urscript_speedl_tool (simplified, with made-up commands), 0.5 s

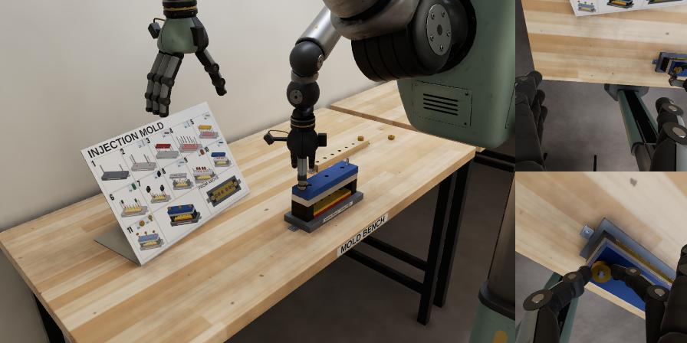R 94 529 989, 0 100 0, 11 0 99, 18, tips 0 -19 144, 23 92 138, 0 17 146, -23 92 138. L -138 243 813, 0 100 0, 73 0 69, 126, tips 0 76 145, 23 -74 147, 0 -74 147, -23 -74 147. Base. Camera 655, -2 45 89, 100 4 0

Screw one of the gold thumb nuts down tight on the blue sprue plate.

right: speedl(in_tool([0.000, 0.006, -0.002, -0.02, -0.01, 2.08]), a=5)
right: rq_move(247)
right: set_thumb([0.000, 0.000, 0.000])
right: set_index([0.000, -0.004, 0.003])
right: set_middle([0.000, 0.000, 0.000])
right: set_ring([0.000, 0.000, 0.000])
left: speedl(in_tool([0.000, 0.000, 0.000, 0.00, 0.00, 0.00]), a=5)
left: rq_move(0)
left: set_thumb([0.000, 0.000, 0.000])
left: set_index([0.000, 0.000, 0.000])
left: set_middle([0.000, 0.000, 0.000])
left: set_ring([0.000, 0.000, 0.000])
set_base([0.000, 0.000, 0.000])
